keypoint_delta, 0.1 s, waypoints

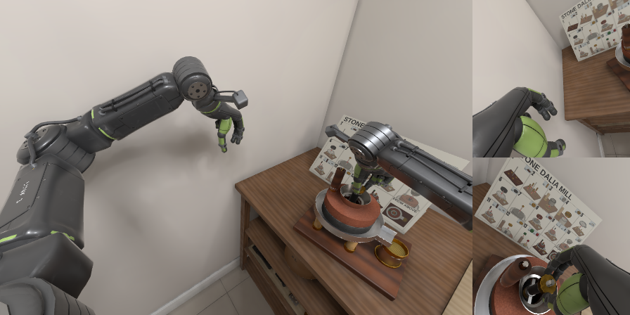R 360 400 408, 1 100 1, 87 -1 50, 23, tips 10 29 124, 24 66 125, 6 66 125, -10 43 56, -22 42 51. L -18 294 477, -1 100 -1, -55 -1 -84, 40, tips 15 -19 125, 24 -74 125, 6 -74 125, -10 -40 66, -22 -39 59. Base. Head 28 36. Camera 620, 0 59 81, 100 0 0

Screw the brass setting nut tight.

R499498500512501507488501493t515534485i497483494m499483492r500500500l501499501 L499500499498500498503500505t500500500i500499500m500500500r500500500l500500500 B500500500
